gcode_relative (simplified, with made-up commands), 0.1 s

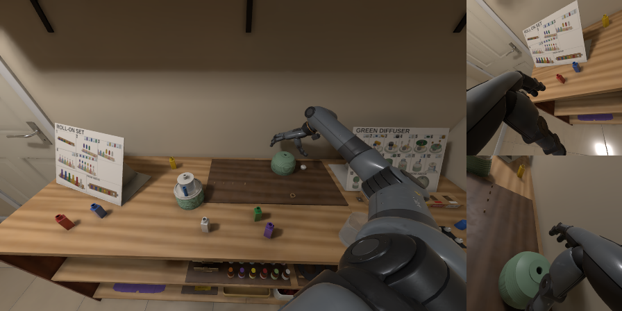R 569 -575 133, -1 0 -100, 87 50 -1, 96, tips 17 -37 107, 32 129 106, 6 130 108, -20 129 105. L 426 428 292, -1 1 -100, -100 0 1, 96, tips 17 13 122, 29 -106 123, 6 -107 125, -18 -107 121. Base. Head -27 38. Camera 127 -39 612, 70 -36 -62, -46 -89 0

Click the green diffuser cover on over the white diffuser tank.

T1 G91 G1 X0.1 Y-0.1 Z-4.1
